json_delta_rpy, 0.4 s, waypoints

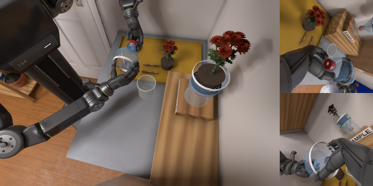R 424 207 221, -40 91 10, 88 36 30, 81, tips 14 -14 101, 18 91 102, 3 89 105, -10 85 103, -23 85 87. L 380 303 229, 39 -91 -10, -46 -29 84, 51, tips 13 -7 104, 20 -71 105, 5 -71 105, -9 -34 56, -18 -33 50. Base. Camera 728 -19 680, -33 31 -89, 76 64 -6

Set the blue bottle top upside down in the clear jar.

{"right": {"position": {"x": -4.4, "y": -1.4, "z": -0.4}, "rotation": {"roll": 17.1, "pitch": -32.2, "yaw": -8.4}, "grip": 0.95, "thumb": {"thumb_x": -2.3, "thumb_y": 15.2, "thumb_z": 3.0}, "index": {"index_x": -1.3, "index_y": -14.4, "index_z": 3.8}, "middle": {"middle_x": 0.3, "middle_y": -14.7, "middle_z": 0.9}, "ring": {"ring_x": 0.8, "ring_y": -5.5, "ring_z": 1.1}, "little": {"little_x": 0.3, "little_y": 0.8, "little_z": -0.1}}, "left": {"position": {"x": 0.1, "y": 0.3, "z": 0.5}, "rotation": {"roll": -10.2, "pitch": 24.4, "yaw": 0.7}, "thumb": {"thumb_x": 0.0, "thumb_y": 0.1, "thumb_z": 0.0}, "index": {"index_x": 0.0, "index_y": -0.1, "index_z": 0.0}, "middle": {"middle_x": 0.0, "middle_y": 0.7, "middle_z": 0.0}, "little": {"little_x": -0.5, "little_y": 0.0, "little_z": -0.7}}, "base": {"forward": 0.0, "left": 0.1, "turn_left": 0.0}}
